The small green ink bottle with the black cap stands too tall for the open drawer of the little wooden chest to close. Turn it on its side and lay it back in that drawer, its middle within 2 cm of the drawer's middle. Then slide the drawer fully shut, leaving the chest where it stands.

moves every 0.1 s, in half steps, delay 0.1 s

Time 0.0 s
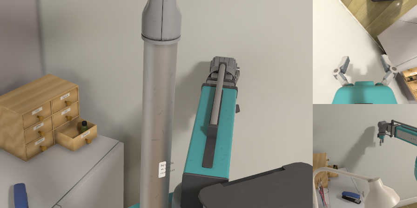C530 R559717608500600500409500458070e554668583

hold
R493500504501504502500
R481500512505510504496
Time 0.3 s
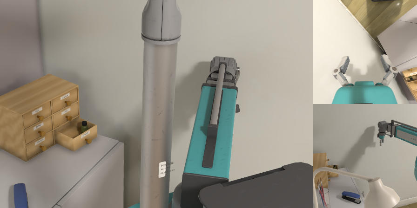C530 R559717608500600500409500458070e554668583

R461498525510518511500
R439496539515530519495
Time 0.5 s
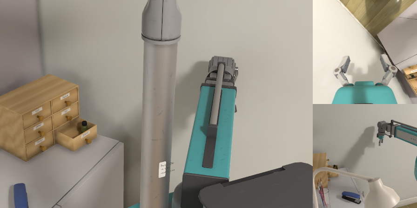C530 R556717610498600502407499463066e553668584

R419494549517540527500
R410490552515546533495
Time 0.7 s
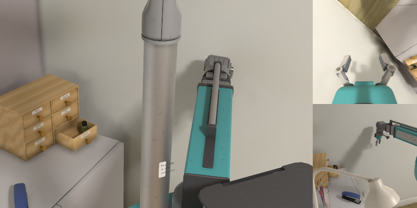C530 R548717614490599509404493474063e550668585

R404486550512548536500
R403482548511548537495
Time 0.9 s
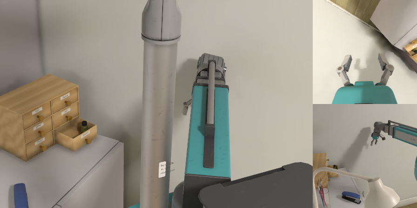C530 R538716620481597517402482491059e546668587

R404478546507548539500
R404474541503548544496
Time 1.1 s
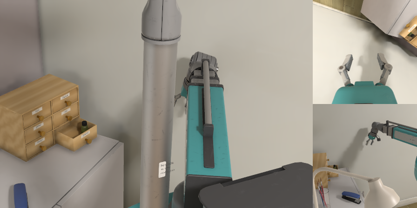C530 R528714625471593524405469507056e541668588

R405470538499546546500
R406468536495546547496
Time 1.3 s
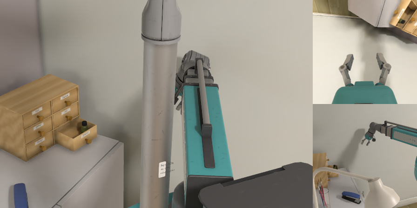C530 R518711629462587530414454523053e537668589

R408464532492544549500
R411462528488544551496
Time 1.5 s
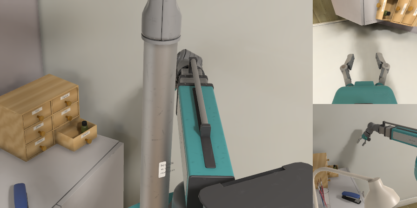C530 R508708633453581536428441538049e532668591

R412460526485542553500
R413458523483540554496
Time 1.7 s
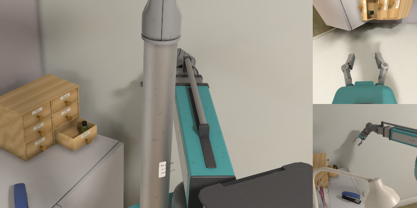C530 R498704636444573540447432551046e528668591

R416458521479538554500
R419456518477538555496
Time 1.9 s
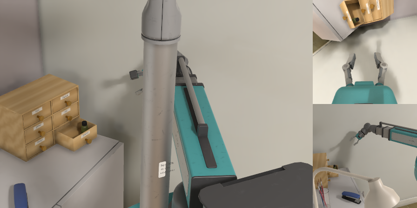C530 R489700639437564544469427562043e523668592

R422456516473536557500
R426456514471532556500
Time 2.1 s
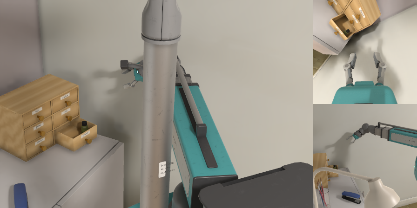C530 R481695640432555548493430571040e518668592

R430456512469530557500
R433456510467530558500
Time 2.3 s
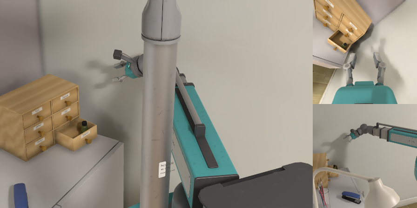C530 R473691642427546550515439578040e513668593

R437458508464526557500
R438460507463524555500
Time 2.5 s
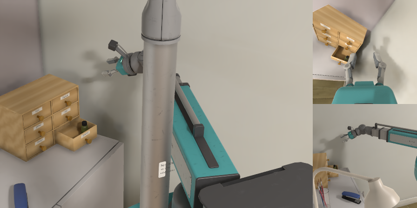C530 R466686643424537553535455582040e509668593

R446464505466520552500
R456468503471516544500
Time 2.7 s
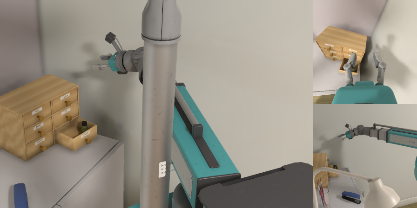C530 R459683644422529555550475583040e504668593

R471478504476512533500
R480486501484508522500
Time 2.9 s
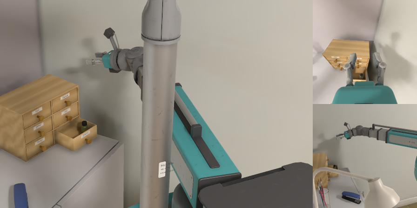C530 R455679644421523557557492582040e500668592

R491492500492504511500
R497496499
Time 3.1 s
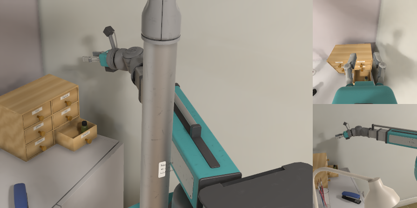C530 R453678644421520558559500581040e498668592

hold
hold
hold
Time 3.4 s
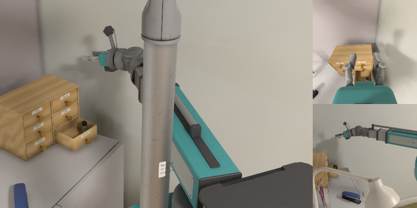C530 R453678644421520558559500581040e498668592

R500502500
R500508500e501508502
R500518500e500520500
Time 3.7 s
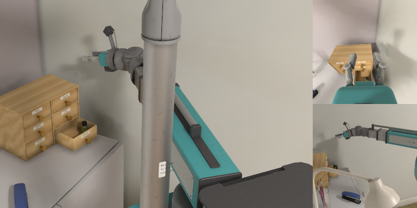C530 R453679645421520558559500581040e498668592

R500528500e500530500
R500536500e500536500
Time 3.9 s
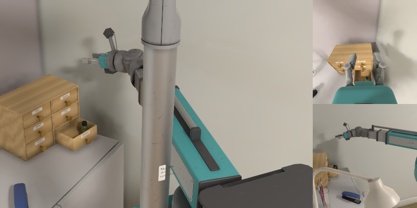C530 R453681645421520558559500581040e498670592

R500542500e500540500
R500550500e501544502
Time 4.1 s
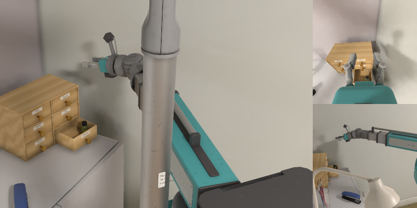C530 R453685645421520558559500581040e498674592

R500556500e501544502
R500554500e500544500
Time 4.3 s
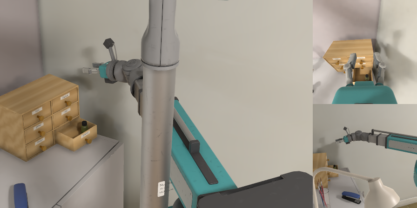C530 R453690645421521558559500581040e498679592

R500550500e500544500
R500552500e500544500
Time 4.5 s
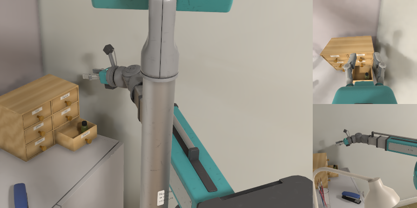C530 R453696645421522558559500581040e498684592

R500550500e500544500
R500550500e500544500
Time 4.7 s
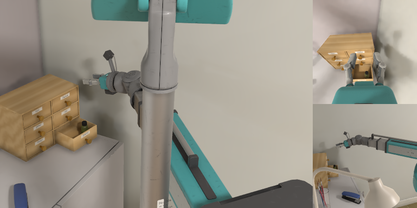C530 R453701645421522558559500581040e498689592

R502550499e500544500
R502550499e500544500
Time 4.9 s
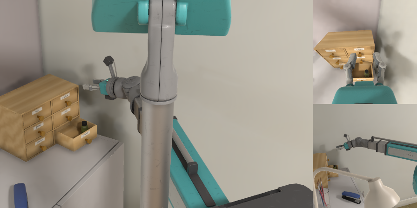C530 R453706645421522558559500581040e498694592

R500550500e500544500
R500550500e500544500
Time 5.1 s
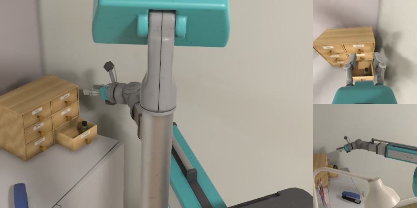C530 R453711644421522558559500581040e498699592

R500550500e500544500
R500548500e500544500
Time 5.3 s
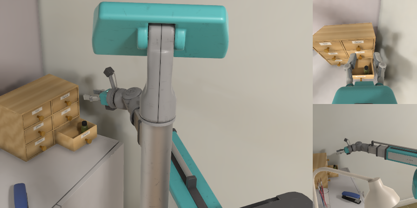C530 R453716645421522558559500581040e498704592

R500550500e500544500
R500550500e500544500
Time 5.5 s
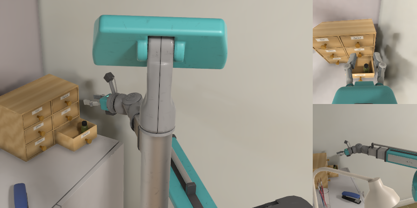C530 R453721645421522558559500581040e498709592

R500550500e500544500
R500550500e500544500
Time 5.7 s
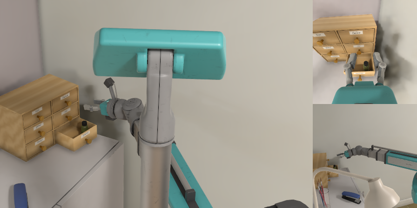C530 R453726645421522558559500581040e498714592

R500550500e500544500
R500548500e500544500
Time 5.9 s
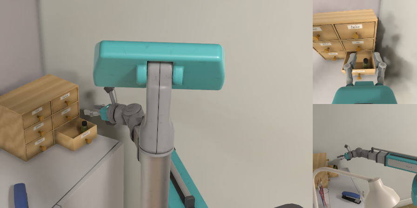C530 R453731645421522558559500581040e498719592

R500548500e500544500
R500550500e500544500
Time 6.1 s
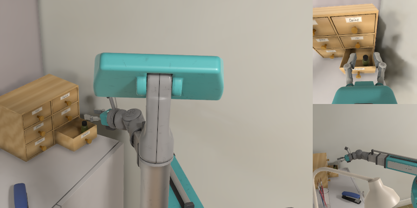C530 R453736645421522558559500581040e498724592

R500546500e500544500
R500538500e502544499
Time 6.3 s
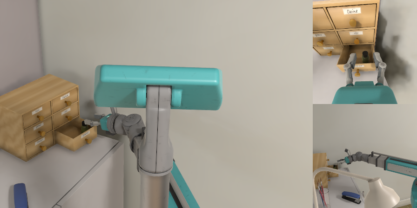C530 R453741645421522558559500581040e498729592

R500528500e502534499
R500516500e502518499
